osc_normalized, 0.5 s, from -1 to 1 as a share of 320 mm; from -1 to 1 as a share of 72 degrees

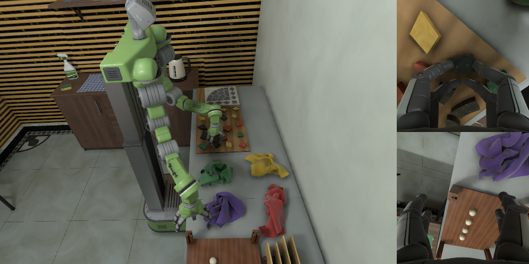R 244 -606 179, 0 0 -100, 96 28 0, 126, tips 18 -74 147, 18 74 147, -18 74 147, -18 -74 147. L 368 5 31, 0 0 -100, -82 -57 0, 32, tips 18 24 146, 18 -24 146, -18 -10 142, -18 10 143. Base. Camera 325 -1084 1129, -4 74 -68, 100 0 -6

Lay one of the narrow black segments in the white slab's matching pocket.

[0.000, 0.000, 0.000, 0.000, 0.000, 0.000, -1.00, 0.000, 0.000, 0.000, 0.000, 0.000, 0.000, 0.000, 0.000, 0.000, 0.000, 0.000, 0.000, 0.008, 0.017, 0.104, 0.001, 0.000, 0.047, 0.73, 0.000, 0.000, 0.000, 0.000, 0.000, 0.000, 0.000, 0.000, 0.000, 0.000, 0.000, 0.000, 0.000, 0.000, 0.000]
